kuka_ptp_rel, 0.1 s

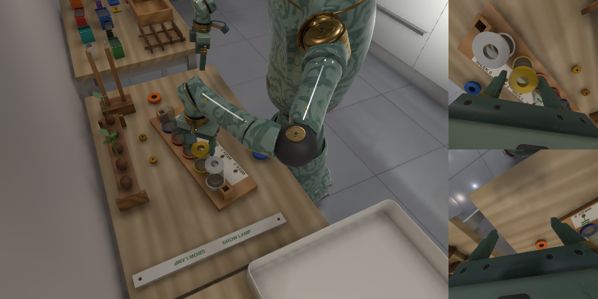R joints 104 42 -105 129 104 -92 112, 402 -143 141, 14 2 -99, -8 100 1, 110. L joints 74 65 -73 118 113 -109 -31, 431 305 118, 0 0 -100, 89 -46 0, 66. Torso joints 279. Base. Camera 422 918 821, -7 -65 -76, -99 12 -1

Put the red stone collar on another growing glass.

L: PTP_REL {A1 1.14, A2 0.35, A3 0.03, A4 0.81, A5 1.60, A6 -1.12, A7 1.06}
L: GRIP(80.5)
